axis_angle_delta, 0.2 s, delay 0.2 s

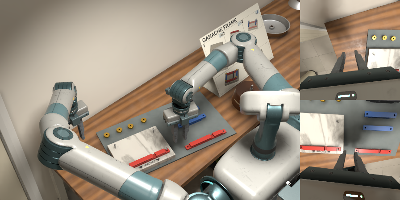R 466 -87 95, 1 0 -100, -35 -94 0, 32. L 717 240 136, 0 0 -100, -10 -100 0, 38. Base. Camera -298 698 1413, 54 -45 -71, -67 -75 -3

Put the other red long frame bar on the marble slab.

right position: -2.7 -9.1 -0.1; rotation: 0.00 0.00 -1.00 61.9
left position: 0.0 0.0 0.0; rotation: 1.00 0.08 0.01 0.1
base: 0.0 0.0 0.0
